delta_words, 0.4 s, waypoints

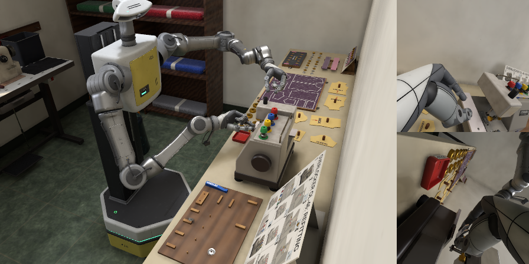R 194 769 1188, 93 12 -34, 35 -6 93, 2, tips 17 38 134, 17 64 135, 7 49 68, -11 42 63. L 300 665 1317, -37 50 -78, -90 0 43, 8, tips 16 -33 134, 17 -68 135, 7 -47 80, -11 -43 71. Base. Camera 894, -2 55 83, 100 4 0

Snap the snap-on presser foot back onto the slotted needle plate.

R right 28 down 6 near 13 close 2t501517494i502484494m500500500r500500500 L right 0 open 1t501500500i500500500m500500500r500500500 B500500500
